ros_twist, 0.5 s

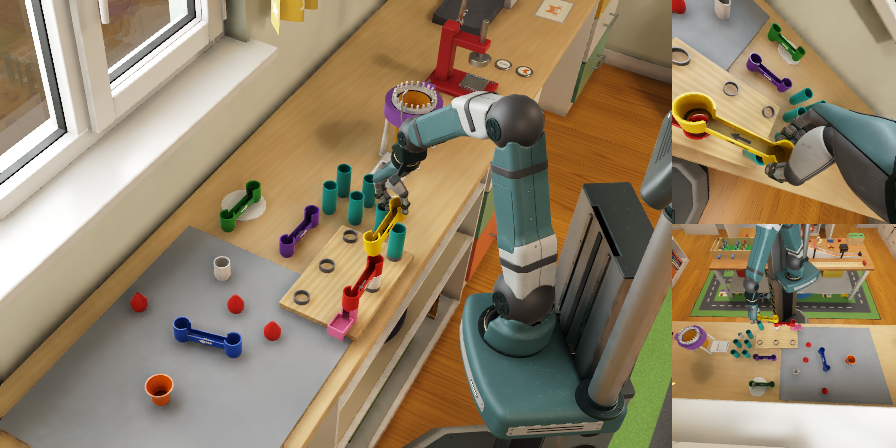R 228 -402 181, -30 21 -93, 59 -73 -36, 31, tips 15 22 124, 22 68 125, 4 69 125. Base. Camera 586 1062 1573, -11 -71 -70, -99 10 5

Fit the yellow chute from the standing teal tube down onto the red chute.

twist: {linear: {x: -0.001, y: -0.002, z: -0.001}, angular: {x: 0.00, y: 0.00, z: 0.00}}
gripper: {position: 0.017}
thumb: {thumb_x: -0.002, thumb_y: 0.000, thumb_z: 0.000}
index: {index_x: 0.000, index_y: 0.000, index_z: 0.000}
middle: {middle_x: 0.001, middle_y: -0.003, middle_z: 0.000}
cmd_vel: {linear: {x: 0.000, y: 0.000}, angular: {z: 0.000}}
